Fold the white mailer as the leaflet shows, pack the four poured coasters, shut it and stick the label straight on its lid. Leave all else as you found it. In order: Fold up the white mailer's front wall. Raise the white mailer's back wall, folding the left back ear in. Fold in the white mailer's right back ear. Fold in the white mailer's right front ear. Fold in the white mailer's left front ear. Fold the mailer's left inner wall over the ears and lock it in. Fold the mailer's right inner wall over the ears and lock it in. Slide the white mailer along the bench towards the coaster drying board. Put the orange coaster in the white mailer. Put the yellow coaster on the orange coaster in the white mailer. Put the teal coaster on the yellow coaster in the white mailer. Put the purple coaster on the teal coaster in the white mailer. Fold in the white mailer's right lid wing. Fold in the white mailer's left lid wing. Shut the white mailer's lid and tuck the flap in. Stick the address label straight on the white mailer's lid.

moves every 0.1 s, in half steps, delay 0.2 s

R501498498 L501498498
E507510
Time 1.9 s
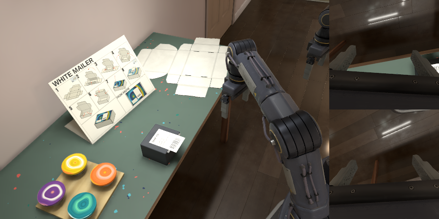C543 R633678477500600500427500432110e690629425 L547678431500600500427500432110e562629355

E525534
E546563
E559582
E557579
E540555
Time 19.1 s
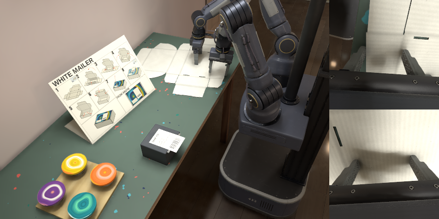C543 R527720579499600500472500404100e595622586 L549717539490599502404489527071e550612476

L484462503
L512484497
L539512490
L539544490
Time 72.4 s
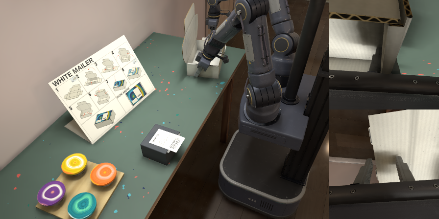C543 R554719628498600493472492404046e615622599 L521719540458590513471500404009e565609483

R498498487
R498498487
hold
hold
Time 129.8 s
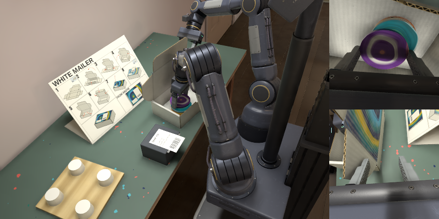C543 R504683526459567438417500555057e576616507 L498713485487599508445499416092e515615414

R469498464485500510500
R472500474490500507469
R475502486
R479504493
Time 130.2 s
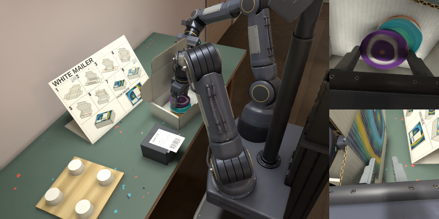C543 R498682517453552429417500555024e575617508 L498713485486599508445499416092e515615414

hold
R494502496
hold
hold
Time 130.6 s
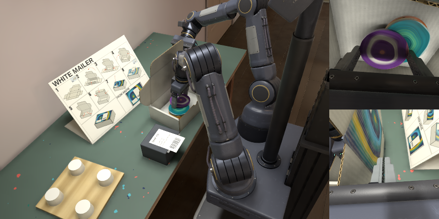C543 R494682515453550428416501555003e572617509 L498713485486599508445499416092e515615414

R508496521 L501498497
R516492546502502499519 L501486493
R518494551513504491500 L497484477501506497500
R514502542525506483537 L495490458500512500500
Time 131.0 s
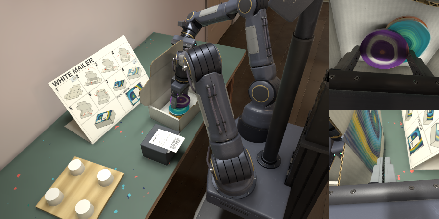C543 R494682516453550427416500555003e572618510 L498713485486599508445499416092e516615413

R510506535531506481500 L492498453500512500500
R510508538531508478540 L493502459500510500500
R510508538531508478539 L495506476500506500500
R510506535530508479500 L499510489500502500518
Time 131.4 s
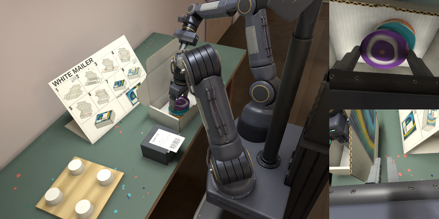C543 R497682526456564437418500558018e573617509 L497711478488599509440500420092e514612407

R508504521518506487500
R504500507509502496500 L501502497
hold
hold
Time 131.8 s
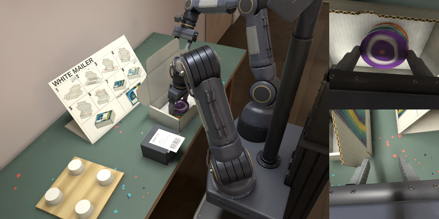C543 R499684533463580453422500562057e573615506 L496713475488599510438500421092e513612405

hold
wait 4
R500500496 L501500497
L500500496
hold
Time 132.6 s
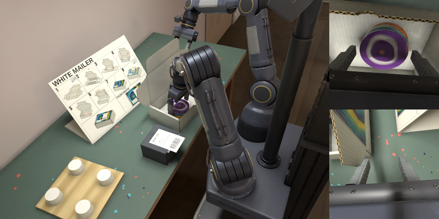C543 R499684534463581454422500562057e573615506 L496713475488599509438500421110e513612405

hold
hold
L492514502494502492500
R503498496 L487528504487502482500
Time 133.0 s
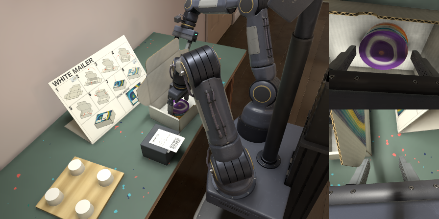C543 R499684533463581454422500562057e573615505 L496713475488599509438500421110e513612405

R507498492498500501500 L487536504485500483500
R515496486 L495532503489500487500
R524492477498500501500 L500528500
R530490470498502501500 L501520497
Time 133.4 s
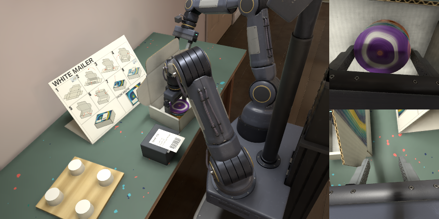C543 R500684533463580454422500562057e573615505 L493719476498600501438499422110e508616411

R533494459494502505500 L502518495
R532494447488500508500
R517496438483498511500
R504496436482498513500
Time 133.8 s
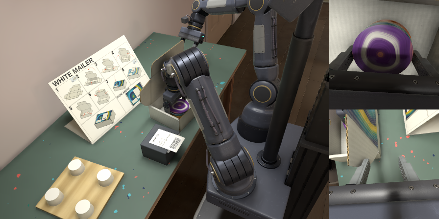C543 R506683526460578452422499563056e580612502 L493720477500600500437500422109e506617413

R499496456487500511500 L500518496
R499496480
hold
hold
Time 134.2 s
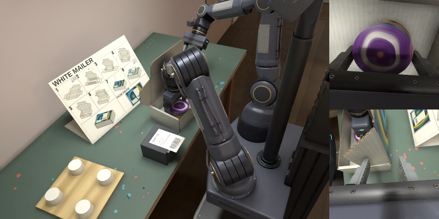C543 R508683517454570445422499563057e586611499 L494720477500600500437500422109e506617413

R484498477488500508500
R469498455477498516487
R460498451475500517500
R460498459481500516467
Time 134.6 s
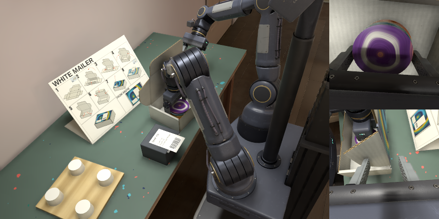C543 R506683513452565441422499563057e586611499 L494720477500600500437500422109e506617413

R464498471486500512500
R469500482490500507460
R474498488495500504473
R480498492
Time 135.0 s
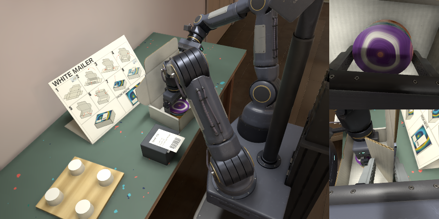C543 R498683506447551433422500562027e581613502 L494720477500600500437500422109e506617413

R488498495
hold
R496498491502502499497
hold
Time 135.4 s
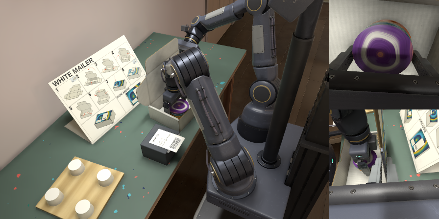C543 R495683506446549432421500562008e579613504 L493720476500600500438500422109e506617413

hold
L503508496
L502492495
L502466495
L502436495
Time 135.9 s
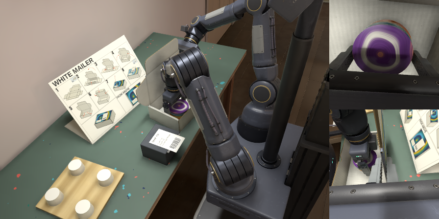C543 R495683506447550432421500561008e579614504 L493720476500600500438500422109e506617412

L511414490
R501498502500502500500 L516402483500498500500
L510412471500490496500
L499428458502480490487
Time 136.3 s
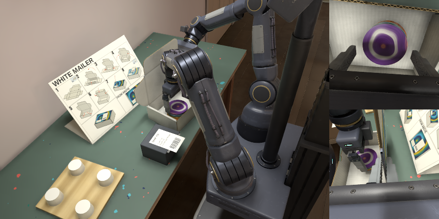C543 R494683505446550432422500562008e579613503 L494706475500600500438500422110e508614407

R501498497 L484458454502470486500
L473480455501466484480
L470490457501464484500
L470490457501466484481
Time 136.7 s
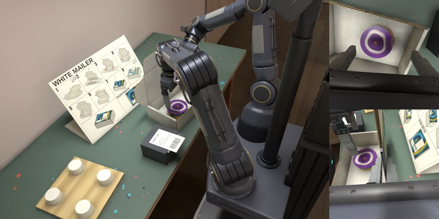C543 R494683505446550432422500563008e579613503 L493693467507600502451505413109e510610395

L469490460501466484500
L466490459501464484492
L468492458502464486500
L471490459502466486493
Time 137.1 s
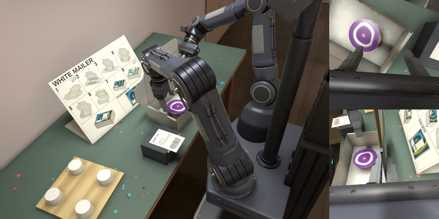C543 R494683505446550432422500563008e579613503 L486691458518598506476510403076e508610388

L470490461504466485500
L468490462503466483490
L468492462501466484500
L467490465501464484500
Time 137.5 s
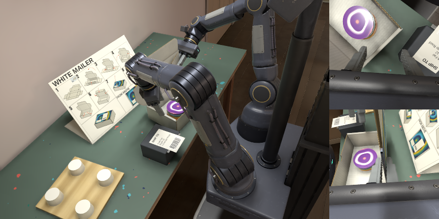C543 R494683505446550432422500563008e579613503 L479689450527595514503513401061e506609381

L468490476502466486500
L468490485502466486500
L466490494501466484500
L467490501501466484500
